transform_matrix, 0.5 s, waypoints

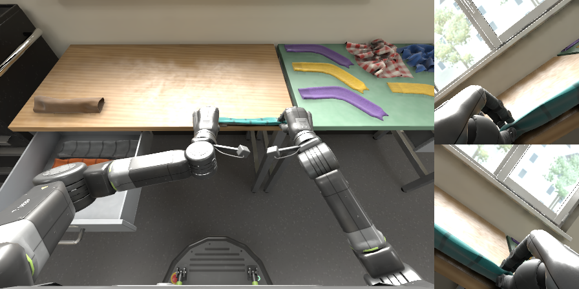R 526 -217 825, 61 5 -79, 79 0 61, 0, tips 14 36 126, 20 50 125, 5 52 127, -13 47 122, -27 49 109. L 527 10 827, 60 -6 -80, -80 0 -60, 0, tips 16 -40 123, 21 -55 126, 4 -55 125, -13 -50 122, -27 -52 109. Base. Head 0 52. Camera 106 -1 1323, 55 0 -84, 0 -100 0
right matrix: -0.031 0.794 0.607 0.526 0.999 -0.001 0.053 -0.217 0.043 0.607 -0.793 0.825; gripper: 0.000; thumb: 0.014 0.036 0.126; index: 0.020 0.050 0.125; middle: 0.005 0.052 0.127; ring: -0.013 0.047 0.122; little: -0.027 0.049 0.109
left matrix: -0.035 -0.798 0.601 0.527 -0.998 0.002 -0.056 0.010 0.043 -0.602 -0.797 0.827; gripper: 0.000; thumb: 0.016 -0.040 0.123; index: 0.021 -0.055 0.126; middle: 0.004 -0.055 0.125; ring: -0.013 -0.050 0.122; little: -0.027 -0.052 0.109
base: 0.000 0.000 0.000
head: 0.000 0.907

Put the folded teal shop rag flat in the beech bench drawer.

right matrix: -0.030 0.808 0.588 0.526 0.999 -0.002 0.053 -0.216 0.044 0.589 -0.807 0.830; thumb: 0.017 0.060 0.117; index: 0.020 0.038 0.121; middle: 0.005 0.044 0.123; ring: -0.012 0.047 0.121
left matrix: -0.034 -0.814 0.580 0.526 -0.998 0.002 -0.055 0.011 0.044 -0.581 -0.813 0.832; thumb: 0.017 -0.054 0.118; index: 0.020 -0.045 0.122; middle: 0.004 -0.051 0.123; ring: -0.013 -0.049 0.122; little: -0.027 -0.051 0.109
head: -0.002 0.906
